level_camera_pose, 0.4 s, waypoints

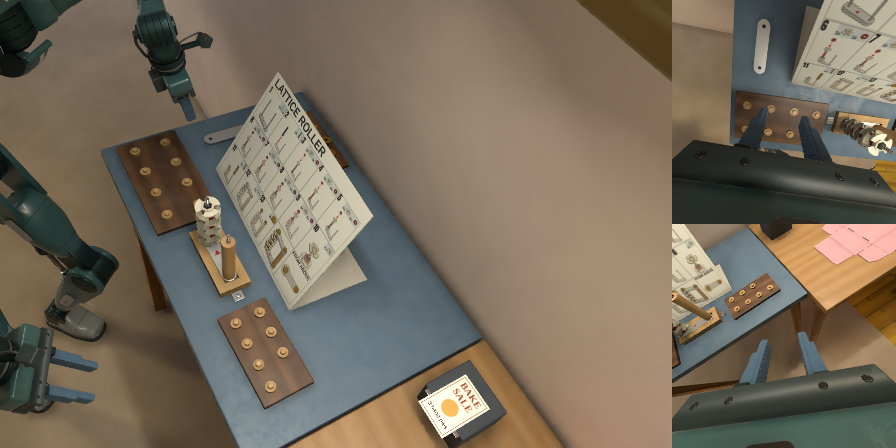R -259 914 328, 70 71 9, 13 0 -99, 39. L -199 923 944, 18 98 8, 44 -1 -90, 44. Base. Camera 1131, 11 81 58, 99 -13 0
R435728332570571509513500401039 L450731486518598508544499410044 B500500500

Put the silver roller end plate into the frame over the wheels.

R435729332 L465757512503600502549500413044
